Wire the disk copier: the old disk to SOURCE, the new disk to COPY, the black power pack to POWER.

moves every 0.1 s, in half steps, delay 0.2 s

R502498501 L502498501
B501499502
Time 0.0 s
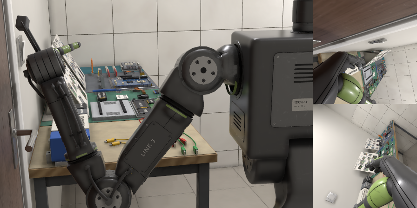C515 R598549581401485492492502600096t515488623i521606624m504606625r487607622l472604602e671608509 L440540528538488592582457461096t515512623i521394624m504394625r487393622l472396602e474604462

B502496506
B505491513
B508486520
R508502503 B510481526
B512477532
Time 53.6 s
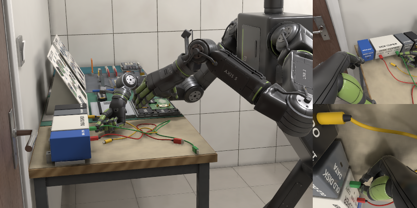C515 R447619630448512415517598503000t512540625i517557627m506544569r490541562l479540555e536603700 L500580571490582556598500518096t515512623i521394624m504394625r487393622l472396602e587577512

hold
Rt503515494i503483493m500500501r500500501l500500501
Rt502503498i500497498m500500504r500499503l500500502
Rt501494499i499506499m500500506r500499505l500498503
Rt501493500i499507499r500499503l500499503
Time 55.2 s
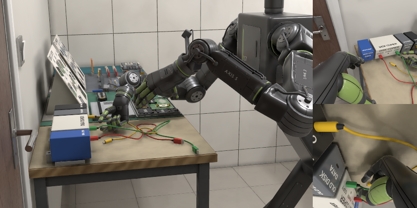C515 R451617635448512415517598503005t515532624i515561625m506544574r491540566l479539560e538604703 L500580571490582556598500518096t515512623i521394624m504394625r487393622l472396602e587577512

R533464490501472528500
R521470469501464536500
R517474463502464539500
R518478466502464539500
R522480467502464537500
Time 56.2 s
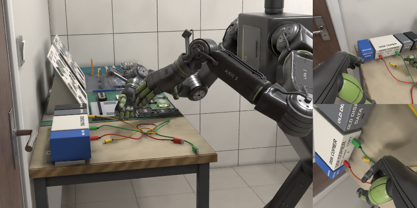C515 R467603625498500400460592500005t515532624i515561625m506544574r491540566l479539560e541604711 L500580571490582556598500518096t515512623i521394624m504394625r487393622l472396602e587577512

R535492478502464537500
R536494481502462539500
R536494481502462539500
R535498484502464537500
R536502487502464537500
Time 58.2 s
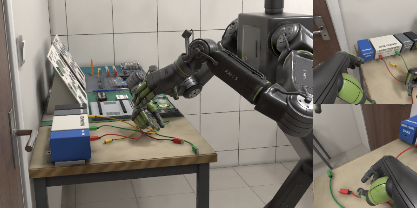C515 R500616618563570465448505415005t515532624i515561625m506544574r491540566l479539560e535600707 L500580571490582556598500518096t515512623i521394624m504394625r487393622l472396602e587577512

R507506504501490511500
hold
R503500503499498502500
R501498503
hold
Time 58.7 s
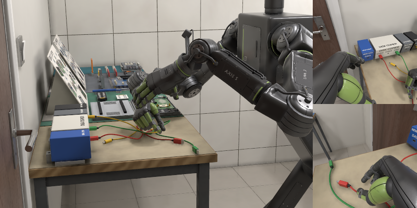C515 R502619619558577472457500410005t515532624i515561625m506544574r491540566l479539560e534600707 L500580571490582556598500518096t515512623i521394624m504394625r487393622l472396602e587577512

R504498499
R515502492500502500500
R528506486
R535512482500502500500
R535516482501504498500
R527522488
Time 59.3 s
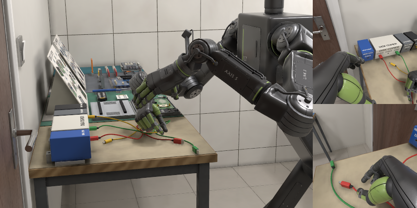C515 R504620618558577472457500410005t515532624i515561625m506544574r491540566l479539560e536601707 L500580571490582556598500518096t515512623i521394624m504394625r487393622l472396602e587577512

R517522493
R511520498
R507514498
R504506501
hold
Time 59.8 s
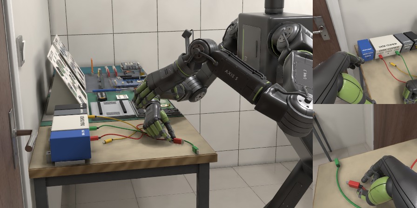C515 R510625614558576471455501411005t515532624i515561625m506544574r491540566l479539560e540604707 L500580571490582556598500518096t515512623i521394624m504394625r487393622l472396602e587577512

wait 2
Rt500504500i501495500
hold
R502500501t500505500i501495500
Rt499505500i500495500
R502500501t499505500i500495500
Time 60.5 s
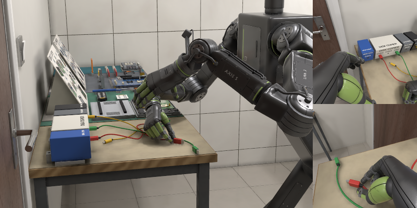C515 R511626614558576472455501411001t516534625i516558625m506544574r491540566l479539560e540604707 L500580571490582556598500518096t515512623i521394624m504394625r487393622l472396602e587577512

Rt499506500i500498500
Rt500510497i502491497m500500499l500500499
Rt500519494i503483494m500500497r499500497l501500498
Rt501524490i504477490l501500497
Ri504477490m500500497r500500497
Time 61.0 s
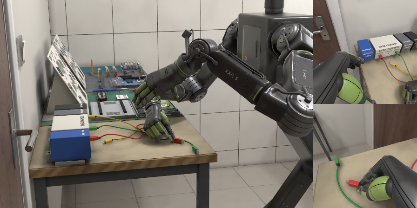C515 R510626614558576471455501411000t516537626i516555626m506544574r491540566l478539560e540604707 L500580571490582556598500518096t515512623i521394624m504394625r487393622l472396602e587577512

Rm500500497r500500497l501501497
Rm500500497
Rm500500497r500500497l500500498
Rm500500497r500501497l500500498
hold
Rm500500497r500501497l500501498
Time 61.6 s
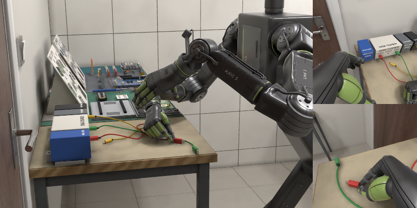C515 R511626614558576471455501411000t516538625i516553626m506544568r490540560l479539554e540604707 L500580571490582556598500518096t515512623i521394624m504394625r487393622l472396602e587577512

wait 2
Rm500501498r500501499l500501499
hold
R504498501
R504496501r499501499
R501488503t501520492i504481492
R501480503t500514495i502487495l500501499
R501474503t500512496i502489496
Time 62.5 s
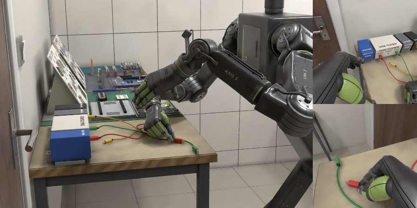C515 R511626614558576471455501411000t516538625i516553626m506545563r490542556l478541551e540604707 L500580571490582556598500518096t515512623i521394624m504394625r487393622l472396602e587577512

R501472503
R501476503
hold
hold
hold
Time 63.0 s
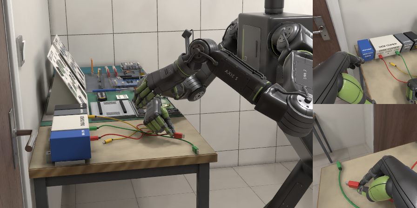C515 R511620614558576471455501411000t516537625i516553626m506545563r490543555l478542550e538603707 L500580571490582556598500518096t515512623i521394624m504394625r487393622l472396602e587577512

hold
hold
R502498501
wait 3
R496492507497506495500
R488486511498512487500
R481480519498520480500
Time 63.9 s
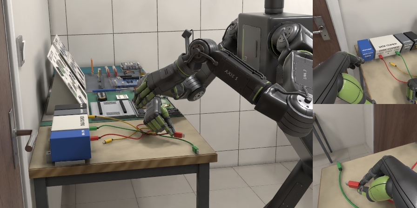C515 R511620614558576471455501411000t516537625i516553626m506545563r490543555l478542550e538603707 L500580571490582556598500518096t515512623i521394624m504394625r487393622l472396602e587577512

R473476523498526474500
R470472528496530467500
R465470528495534465500
R464474530496536463500
R466480531496536461500
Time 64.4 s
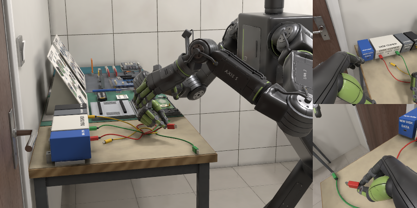C515 R504614619566561455437511423000t516537625i516553626m506545563r490543555l478542550e539603710 L500580571490582556598500518096t515512623i521394624m504394625r487393622l472396602e587577512

R467486529498536461500
R467488529498536463500
R467492529496536463500
R469494530496536463500
R469496530496536463500
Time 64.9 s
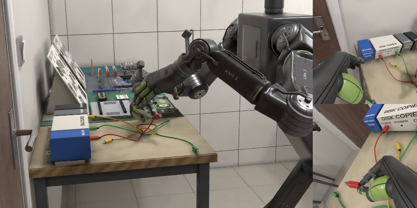C515 R494608625563536431423534447000t516537625i516553626m506545563r490543555l478542550e542603715 L500580571490582556598500518096t515512623i521394624m504394625r487393622l472396602e587577512

R469496530498536463500
R470498528496536463500
R470498528496536463500
R470498528496536463500
R472498526498536461500
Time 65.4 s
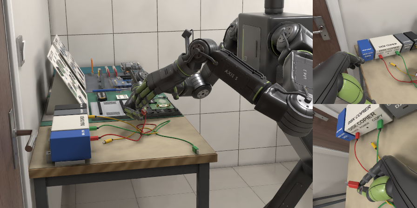C515 R485607632545513412425560471000t516537625i516553626m506545563r490543555l478542550e546604720 L500580571490582556598500518096t515512623i521394624m504394625r487393622l472396602e587577512

R473498525498534461500
R470496526496536463500
R470500526496536463500
R473502525496536463500
R473504525496536463500
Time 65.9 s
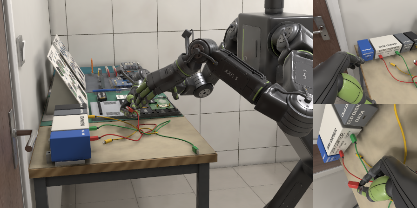C515 R475606638515499401445583491000t516537625i516553626m506545563r490543555l478542550e549604723 L500580571490582556598500518096t515512623i521394624m504394625r487393622l472396602e587577512

R473506525496536463500
R473508525496536461500
R471510524498536461500
R471516522498536461500
R472522520496536463500
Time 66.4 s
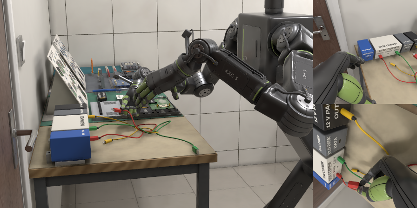C515 R466608645480497402476597502000t516537625i516553626m506545563r490543555l478542550e549603724 L500580571490582556598500518096t515512623i521394624m504394625r487393622l472396602e587577512

R472524520495534465500e490496492
R473522518498530470500
R466520512499522477500
R459520503499514485500
R461514497
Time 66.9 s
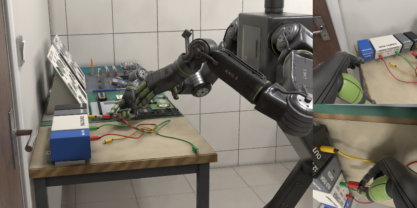C515 R457615650452505413508600502000t515537625i516553626m506545563r490543555l478542550e547603722 L500580571490582556598500518096t515512623i521394624m504394625r487393622l472396602e587577512

R472510497501502498500
R486504497
hold
hold
hold
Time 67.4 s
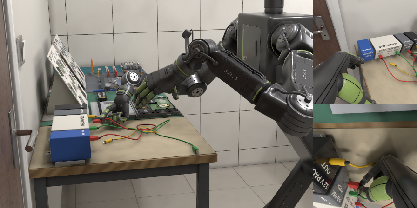C515 R449618650448507415513599501000t515537625i516553626m506545563r490543555l478542550e541601717 L500580571490582556598500518096t515512623i521394624m504394625r487393622l472396602e587577512

hold
R500500500500502500500
R496500499500504500500
R494500498501504498500
R494498500503504499500
R494498500
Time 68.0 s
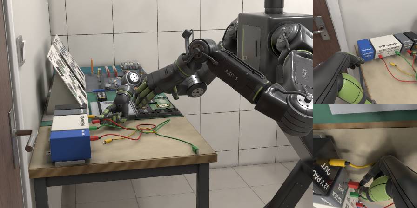C515 R448619649447508416513599501000t515537625i516553626m506545563r490543555l478542550e541601716 L500580571490582556598500518096t515512623i521394624m504394625r487393622l472396602e587577512

R492496497
R492496497
R492496499
Rt501515495i502486495
Rt502517494i503484494
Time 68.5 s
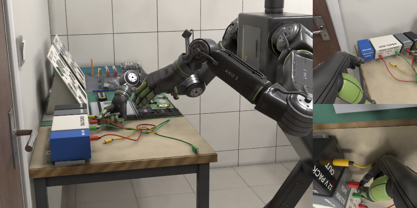C515 R446619649446509417514599502000t515537625i516554626m506545563r490543555l478542550e539601715 L500579571490582556598500518096t515512623i521394624m504394625r487393622l472396602e587577512

Rt502518493i503482493
Rt503520493i504480492
R496494501t504526489i505474488r500500501l501499501
R493494502t506537480i508463478m500500501
R487492500t507542476i509459474
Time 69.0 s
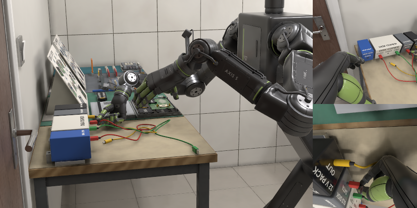C515 R446619649446509416514599502000t514538625i516554626m506545563r490543555l478542550e539601715 L500580571490582556598500518096t515512623i521394624m504394625r487393622l472396602e587577512

R485492499i509459473m500500499
R484488499t506537480i508463478m500500499
R480488497t506531484i507467482m500500501
R478486497t505527488i506471486r500500501l500500501
R478486497t504522492i504476490m500499502
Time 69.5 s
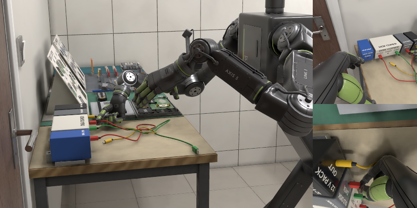C515 R445619649446510416515599502000t513540624i516554626m507545563r490543556l478541551e538600714 L500579571490582556598500518096t515512623i521394624m504394625r487393622l472396602e587577512

R477484494t503516494i503481493m500499502r500499502l501499502
R475484494t503510497i502486495m500499503r500499503l501499502
R468484495t502509498i500487496m500500504r500499503l501499503
R468484495
Rt507510497i502482494m500500502r500500502
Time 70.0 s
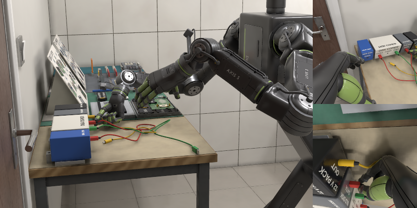C515 R443618649446511416515599503000t511541624i519558627m506544567r490541559l479540554e536599712 L501579571489582556598500518096t515512623i521394624m504394625r487393622l472396602e587577512

Rt509510497i502480494
Rt509511497i502479493
R484486492t509512496i502478492
R490488492t510513496i503476492
R498490493t510514496i504475491r500500499
R504494495t510515495i505473490m500500499
